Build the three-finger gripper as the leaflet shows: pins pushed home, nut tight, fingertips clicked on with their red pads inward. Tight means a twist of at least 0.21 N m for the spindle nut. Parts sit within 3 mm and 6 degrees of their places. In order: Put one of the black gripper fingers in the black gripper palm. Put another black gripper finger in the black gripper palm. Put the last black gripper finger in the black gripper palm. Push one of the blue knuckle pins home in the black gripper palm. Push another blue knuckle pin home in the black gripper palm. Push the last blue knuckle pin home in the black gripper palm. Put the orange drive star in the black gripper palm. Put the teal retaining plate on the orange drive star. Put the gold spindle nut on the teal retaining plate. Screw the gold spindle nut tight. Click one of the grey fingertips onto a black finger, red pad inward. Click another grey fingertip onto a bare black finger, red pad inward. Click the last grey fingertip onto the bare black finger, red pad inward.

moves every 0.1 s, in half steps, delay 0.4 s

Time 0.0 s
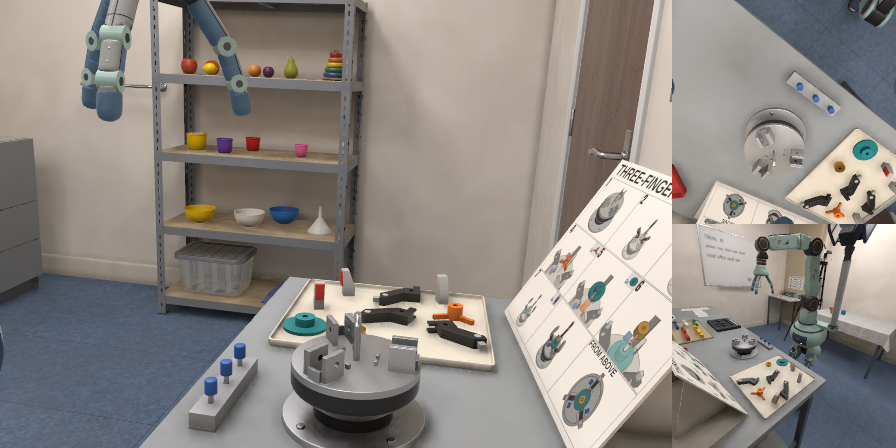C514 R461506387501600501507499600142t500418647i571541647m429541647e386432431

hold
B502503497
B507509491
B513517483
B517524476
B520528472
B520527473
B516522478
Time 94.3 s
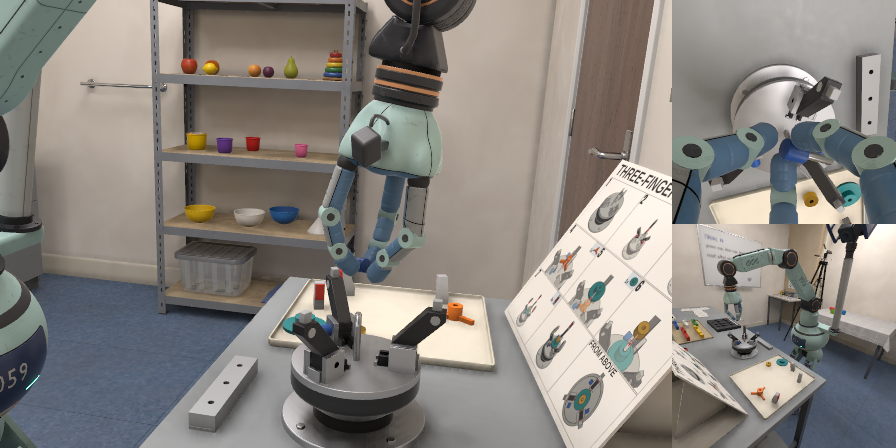C514 R510542389485599501436489576012t500487647i512507647m487507647e441458418

R497544503i487498494
R495526504
Rm514498494
hold
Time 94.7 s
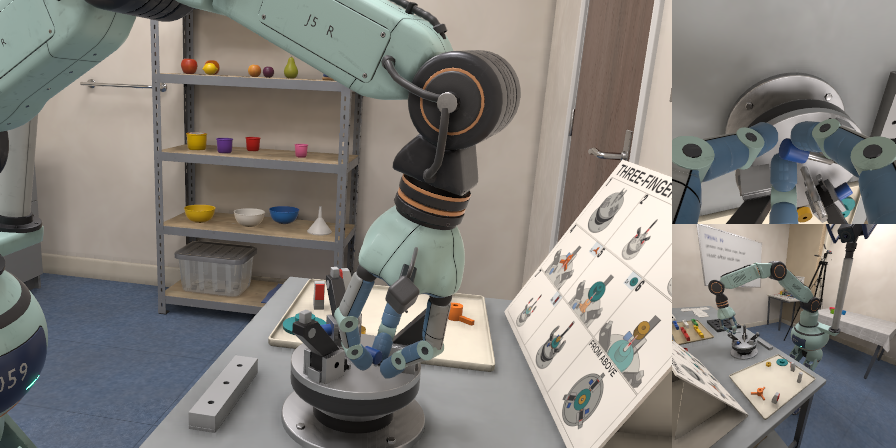C514 R514565385480596518428473564012t500487647i512507647m487507647e452475409

R500500500
Ri486498494
hold
hold
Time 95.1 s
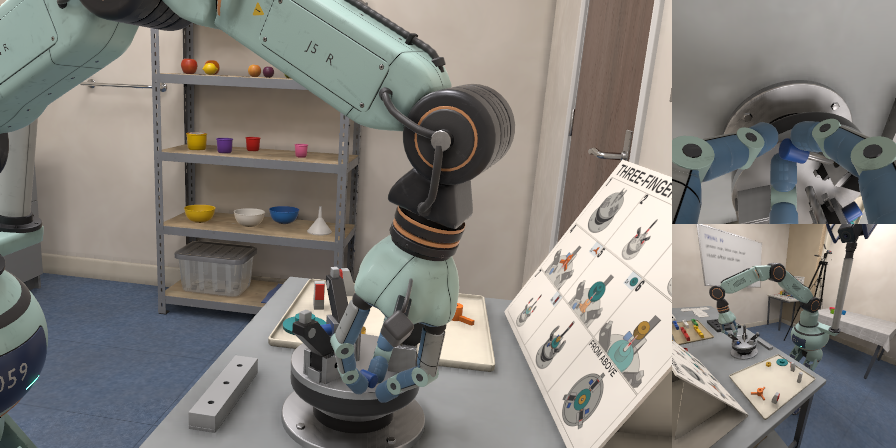C514 R513569385480596519428473564012t500487647i512507647m488507647e453477408

R499500503i486498493m514498493
R496500506
R492500507m515498493
R490500508
R492500507
R492500507
R492500507
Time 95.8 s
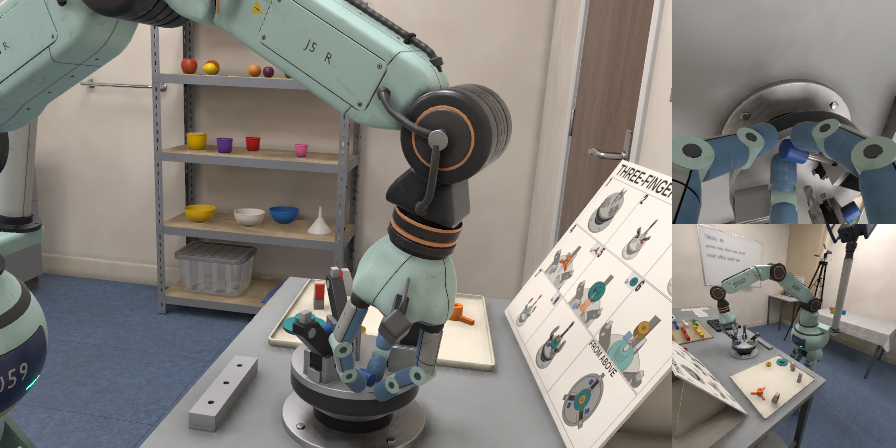C514 R513570386480596519428473564012t500487647i512507647m488507647e453477408

R492500507
R490500508
R490500508
R492500507503498501500
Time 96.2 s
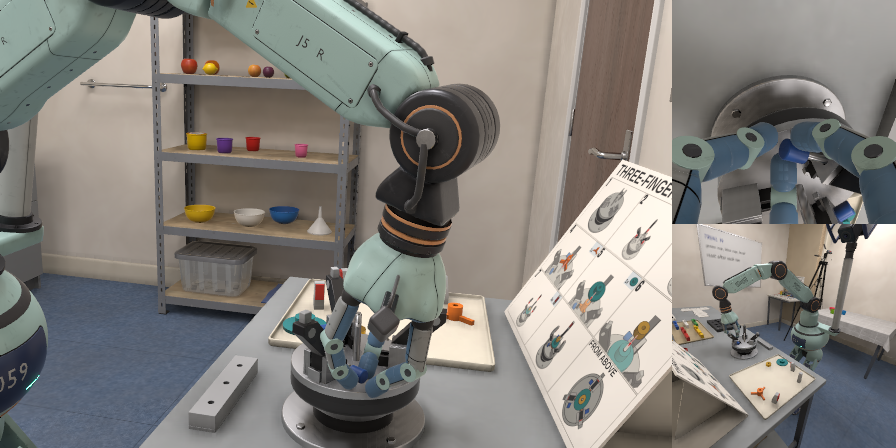C514 R511570387480596519428473564012t500487647i512507647m488507647e451474409

R492500507i485498493m516498493
R492500507500500500500
R492500507
R495500504
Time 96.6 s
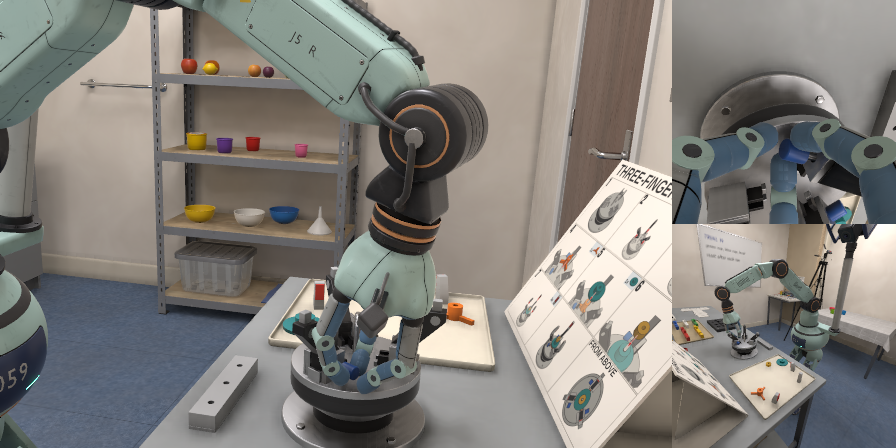C514 R509570389480596519428473564012t500487647i512507647m488507647e450472410

hold
hold
Rt500493500i491503494m510502494
Ri492503494m509503494
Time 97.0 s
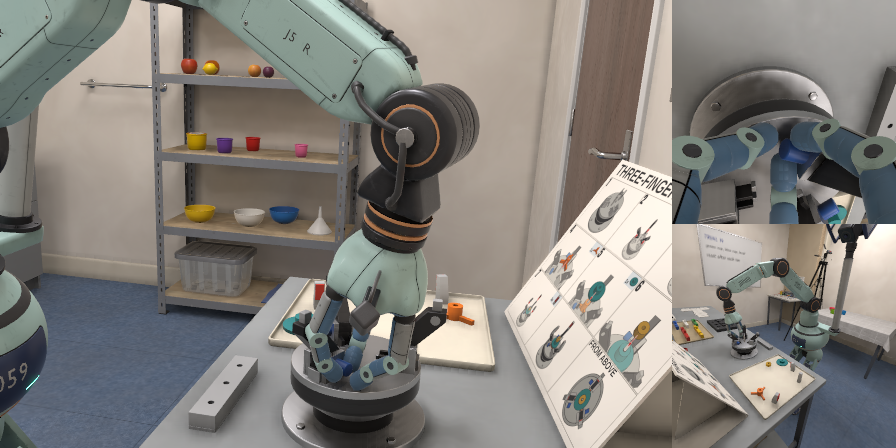C514 R507570391480596519428472563011t500487647i512507647m488507647e449470411

Ri493504494m508504494
Ri494504496m507504495
Rt500497501i494504497m506503497
Rt500496501i495504499m505503498
Ri496504499
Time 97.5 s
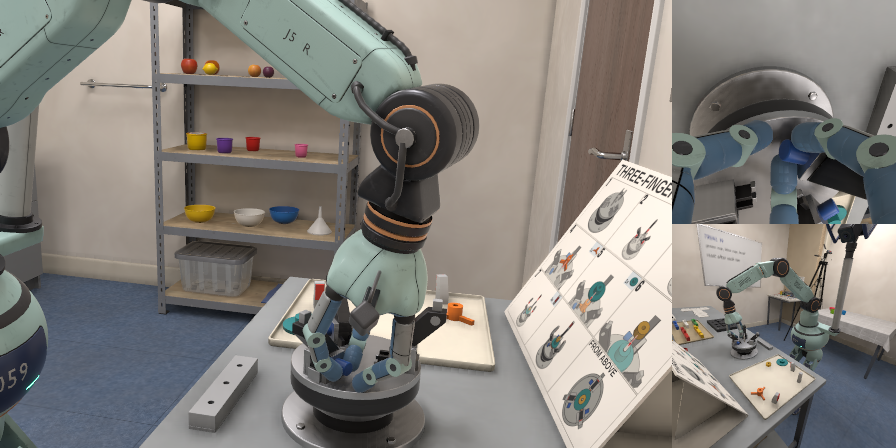C514 R507570391480596519428472563015t500483646i513507645m487508645e449470411

Rt500496501i497504500m504503499
Ri497505500m503503500
Rt500501500i500502501m500501501
Rt500505498i498498499m502498499
R498496501i498498499
R502488499t500498501i504502503m496501502
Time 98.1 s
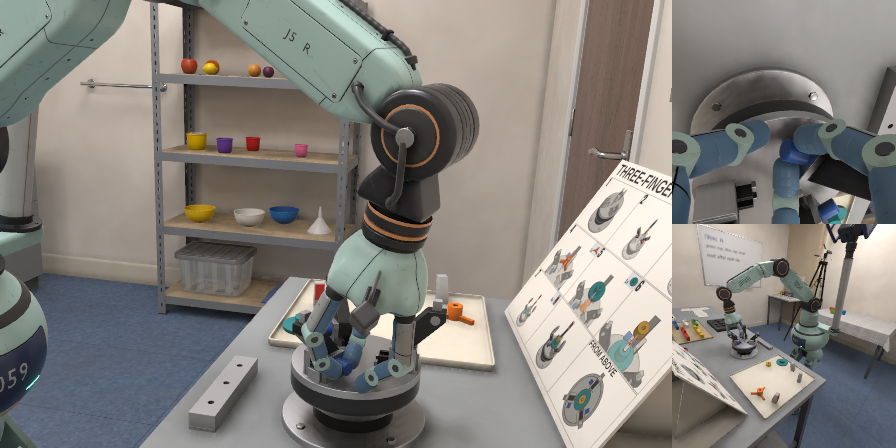C514 R507570391480596519428473563018t500481646i513509644m487509644e449470411

R506470498i505503503m495503503
R498504501
Ri502501501m498501501
Ri500501500
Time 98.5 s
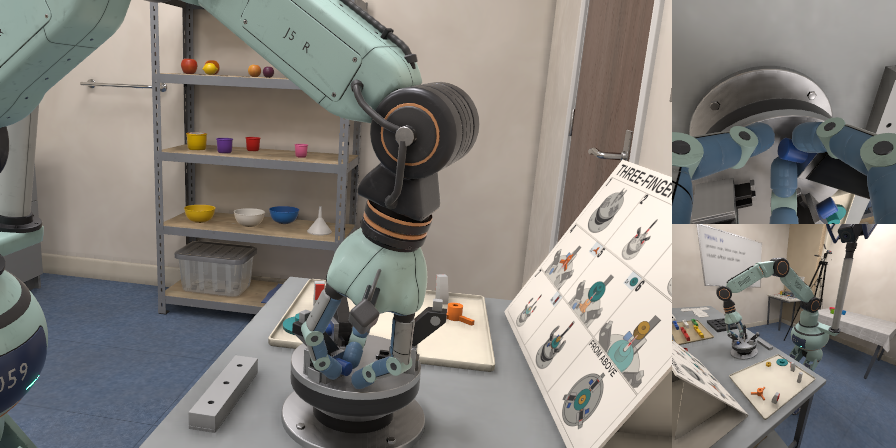C514 R507569391480596519428472563015t500485644i513507644m487508644e449470411

R500500500m501500500
Ri499502500
R500498500
R502492499
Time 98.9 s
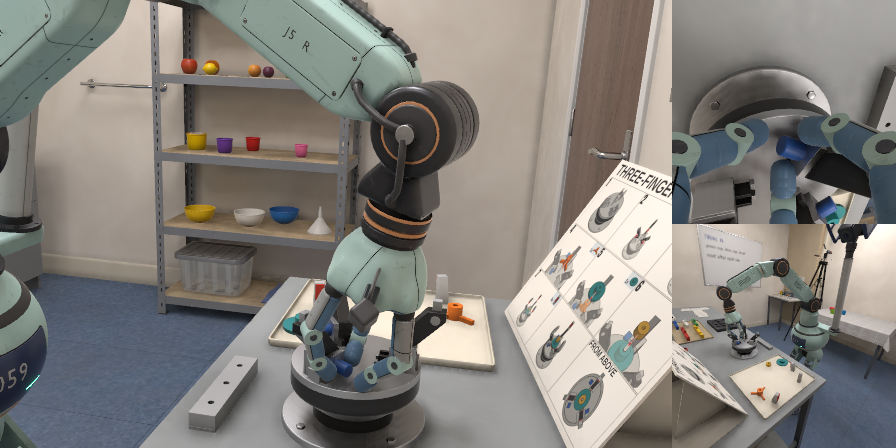C514 R507569391480596519428472563025t500480647i518509647m482510647e449470411

R506480500i499502500
R512460504500504500500i499502500
R519444516497510499500
R529434540496518500500i500499500
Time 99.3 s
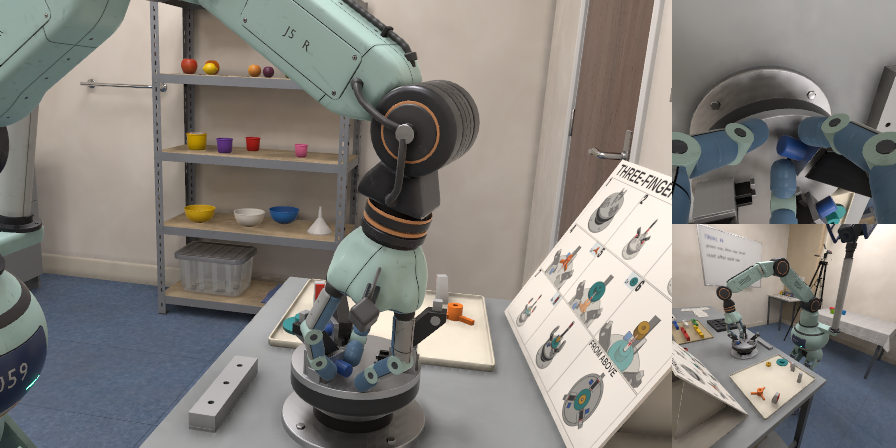C514 R507569390480596519428472563024t500480647i518509647m482510647e449470411

R535432564493524498500
R540440581493530498500
R544450592493534498500t500492500i507504500m493504500
R546464598493536498500
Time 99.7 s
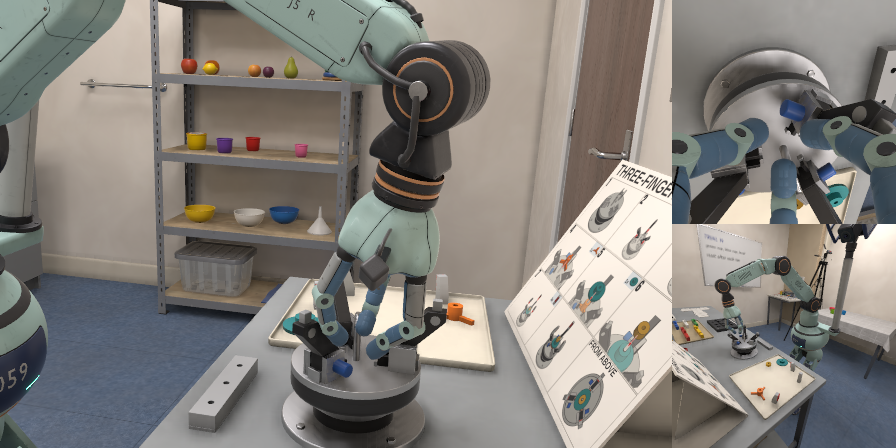C514 R511559393482596519431474567024t500480647i517511647m482510647e448468412

R548474602490538497500
R548486602490538497500
R550498603492538497500
R550512603492538497500
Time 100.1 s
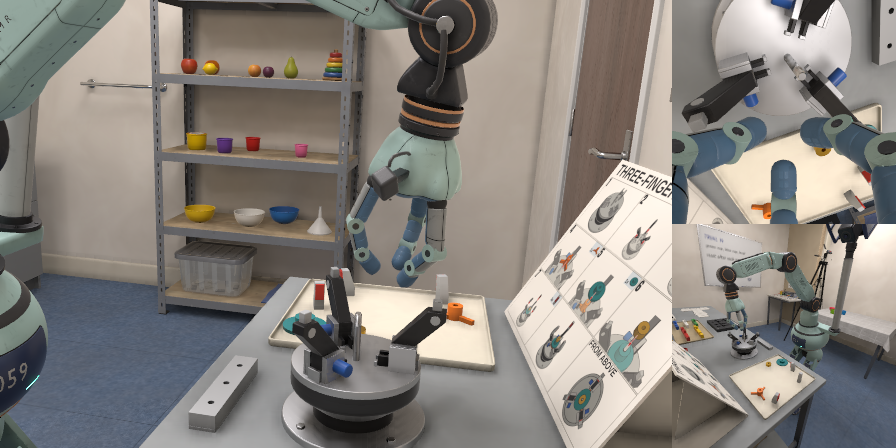C514 R518548409486597517446478581026t500478647i518510647m482510647e447463421

R548522602492538497500
R547534600492538497500
R545544594492536497500
R546554592492534497500
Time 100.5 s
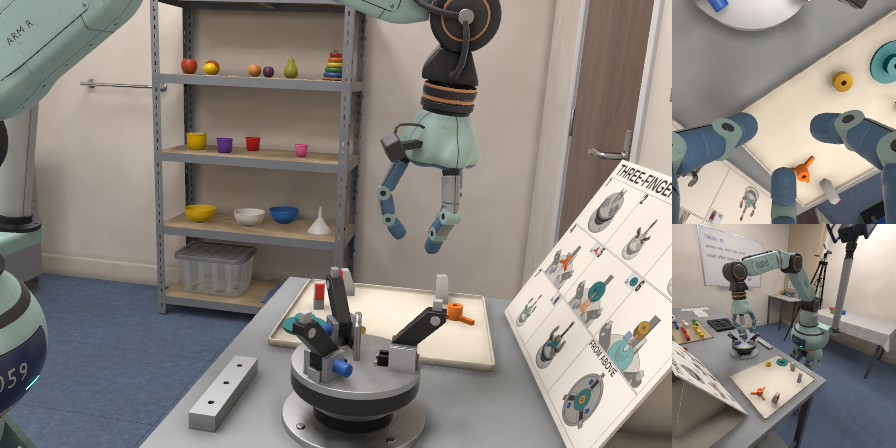C514 R530545434493599513474486596040t500472647i524514647m476514647e450464431

R543560589492532497500
R541568585492532497500
R538574575494528496500
R532580565495524498500
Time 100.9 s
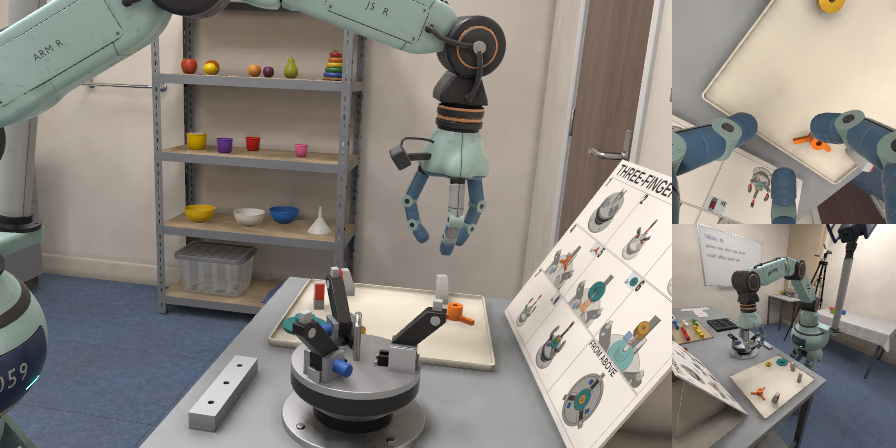C514 R541553455497600508502492600040t500472647i524514647m476514647e456472442

R524574551497518497500
R515556528497510499500
R507534512499506498500
R503516503
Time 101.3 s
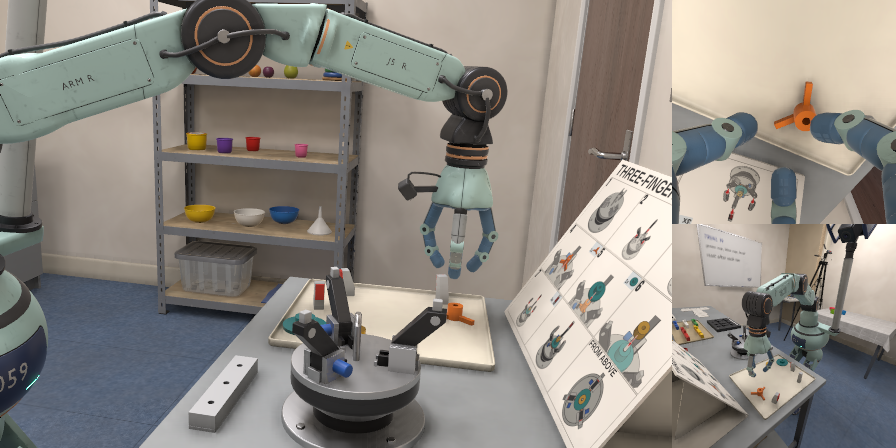C514 R548566471500600503522497598040t500472647i524514647m476514647e464489453

hold
hold
hold
R500508500
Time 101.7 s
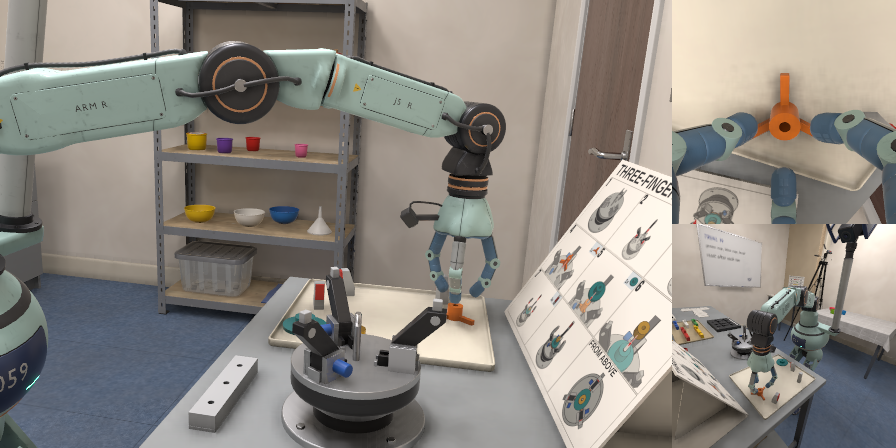C514 R552579479500600501531499595040t500472647i524514647m476514647e468503458

R498518501
R497526499501498502500
R497530499
R500524500
R500516500
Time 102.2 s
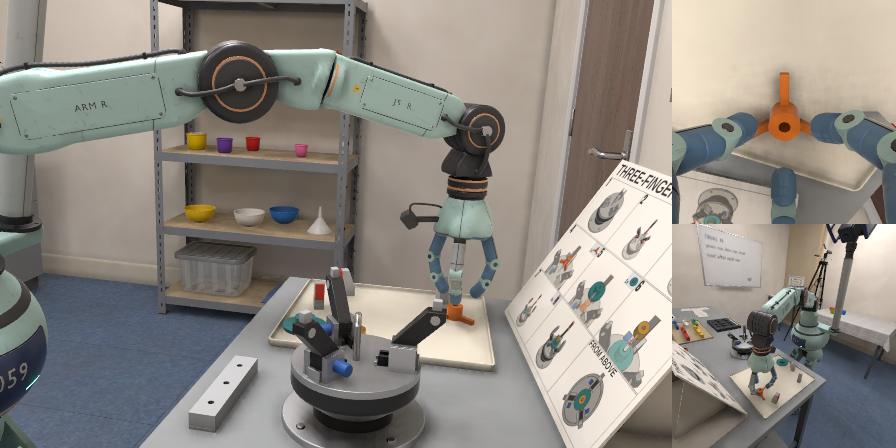C514 R552579479501600501531499595040t500472647i524514647m476514647e468503458

R500508500
hold
hold
Rt500505500i496497500m505497500
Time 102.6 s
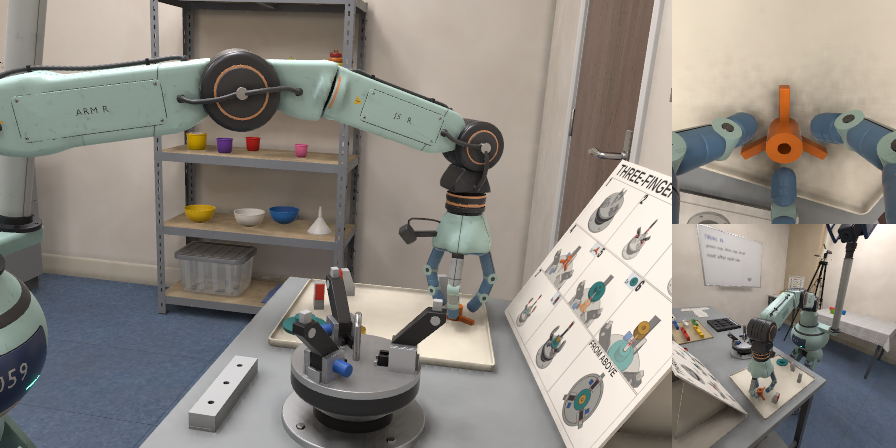C514 R552585479500600501530499595040t500472647i524514647m476514647e469506458

hold
Rt500505500i496497500m505497500
Rt500505500i496497500m505497500
Rt500505500i496498500m505497500
Rt500505500i495498500m505497500
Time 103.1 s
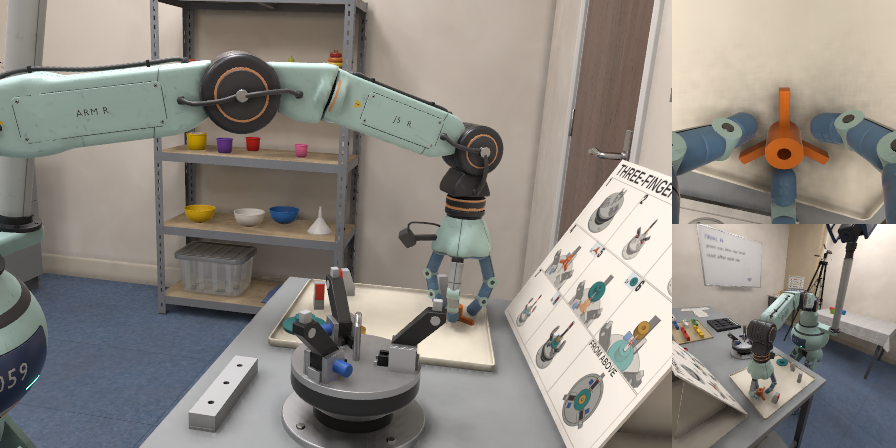C514 R552586479500600501530499595038t500473647i523514647m476513647e469506458

Rt500505500i495498500m505497500
Rt500501500i498499500m501499500
Rt500506497i492495496m509495495
Rt500512494i485491491m516491490
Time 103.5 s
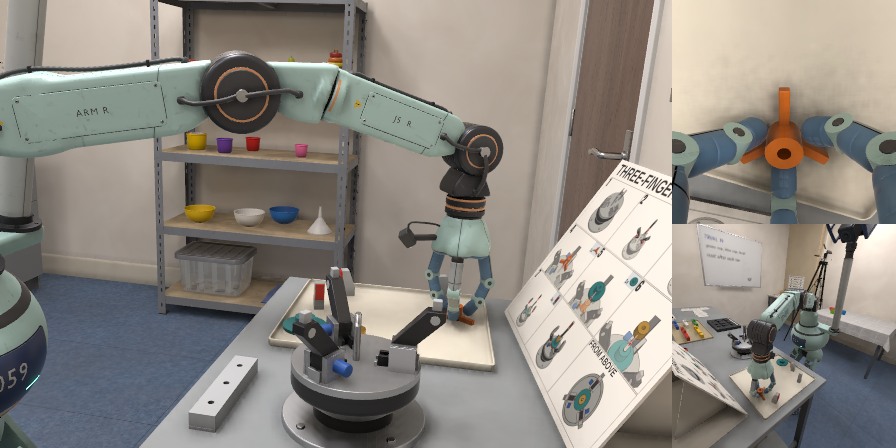C514 R552586479500600501530499595025t500480647i518510647m483510647e469506458

Rt500517491i479488487m522488486
Rm520489488
Ri480489488
hold
